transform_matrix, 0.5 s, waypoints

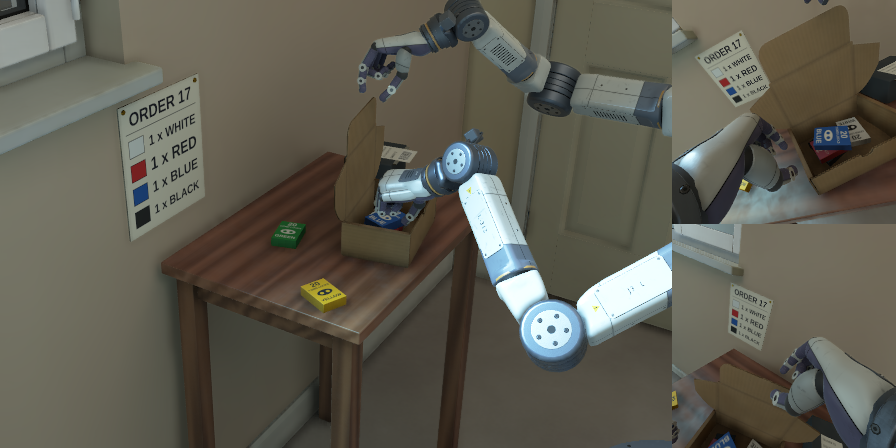R 716 -119 296, 30 35 -88, 95 -11 28, 15, tips 15 25 124, 15 68 125, 6 44 75, -10 40 66, -21 39 60. L 637 43 120, 18 -29 -94, -97 13 -22, 16, tips 15 -25 125, 15 -68 125, 7 -44 74, -10 -40 66, -22 -39 60. Base. Camera 415 1551 927, 19 -86 -48, -97 -23 2
right matrix: -0.008 0.953 0.303 0.716 0.929 -0.105 0.355 -0.119 0.370 0.285 -0.884 0.296; gripper: 0.015; thumb: 0.015 0.025 0.124; index: 0.015 0.068 0.125; middle: 0.006 0.044 0.075; ring: -0.010 0.040 0.066; little: -0.021 0.039 0.060
left matrix: -0.187 -0.966 0.176 0.637 -0.948 0.131 -0.289 0.043 0.256 -0.221 -0.941 0.120; gripper: 0.016; thumb: 0.015 -0.025 0.125; index: 0.015 -0.068 0.125; middle: 0.007 -0.044 0.074; ring: -0.010 -0.040 0.066; little: -0.022 -0.039 0.060
base: 0.000 0.000 0.000

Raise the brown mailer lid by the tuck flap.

right matrix: -0.005 0.946 0.324 0.727 0.940 -0.107 0.325 -0.115 0.342 0.306 -0.889 0.294; middle: 0.006 0.044 0.074; little: -0.021 0.039 0.059
left matrix: 0.071 -0.988 0.135 0.657 -0.945 -0.110 -0.308 0.028 0.319 -0.106 -0.942 0.117; gripper: 0.015; thumb: 0.015 -0.025 0.124; index: 0.015 -0.068 0.126; middle: 0.006 -0.043 0.074; ring: -0.010 -0.040 0.067; little: -0.021 -0.039 0.059
